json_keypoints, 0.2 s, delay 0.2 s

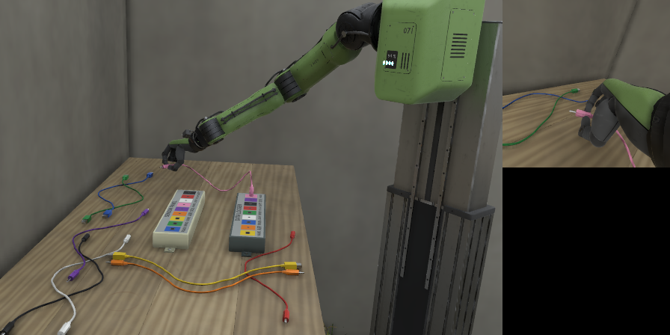R 336 -717 75, 37 -21 -91, -3 -98 21, 1, tips 18 34 106, 20 56 108, 7 45 62, -10 43 56. Base. Camera 1076 736 543, -58 -77 -27, -81 59 4
{"arm": {"points": [291.0, -692.1, 183.8, 335.8, -706.5, 72.9, 335.2, -727.5, 77.4], "thumb": [17.9, 34.2, 106.2], "index": [20.1, 56.4, 107.8], "middle": [6.8, 44.8, 62.4], "ring": [-10.1, 43.1, 55.5]}, "base": [0.0, 0.0, 0.000]}

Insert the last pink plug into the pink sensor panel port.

{"arm": {"points": [296.2, -672.8, 214.3, 315.5, -703.7, 99.6, 314.1, -722.6, 106.1], "thumb": [19.4, 46.2, 99.7], "index": [20.7, 45.4, 101.2], "middle": [6.8, 44.7, 62.6], "ring": [-10.1, 42.3, 56.1]}, "base": [0.3, 0.0, 0.000]}
